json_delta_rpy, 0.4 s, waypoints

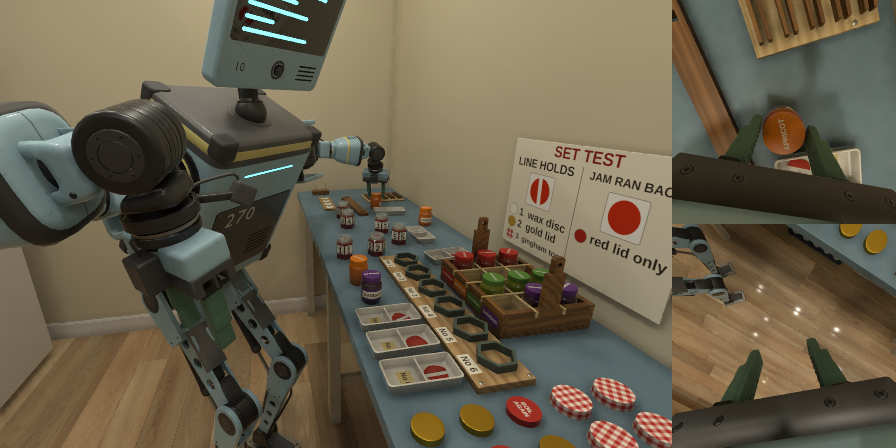R 406 -407 225, 2 19 -98, 99 -10 0, 55. L 82 834 68, -5 25 -97, 98 18 -1, 52. Base. Camera 706 -630 460, -47 82 -32, 87 49 -1

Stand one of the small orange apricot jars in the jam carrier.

{"right": {"position": {"x": 0.1, "y": 0.0, "z": 0.6}, "rotation": {"roll": 0.1, "pitch": 0.0, "yaw": -0.3}}, "left": {"position": {"x": 0.0, "y": 0.0, "z": 20.0}, "rotation": {"roll": 0.3, "pitch": -0.2, "yaw": -0.4}, "grip": 0.33}, "base": {"forward": 0.1, "left": -0.1, "turn_left": 0.0}}
